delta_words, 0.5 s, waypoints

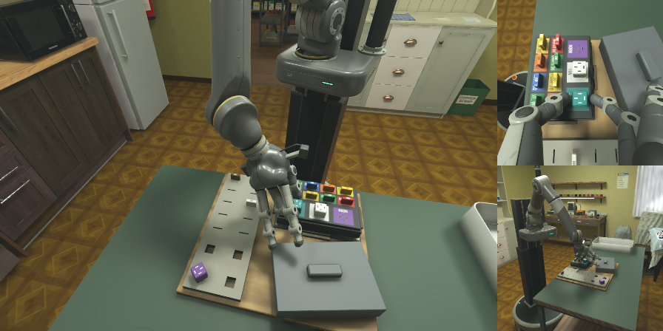R 109 489 396, 53 84 -13, -27 3 -96, 36, tips 0 -31 176, 30 117 163, 0 29 178, -30 123 158. Base. Camera 580, -1 68 74, 100 1 0

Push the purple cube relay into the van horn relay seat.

R left 49 up 45 near 33 cw 9 open 1t500500500i500507494m500500500r500501499 B500500500
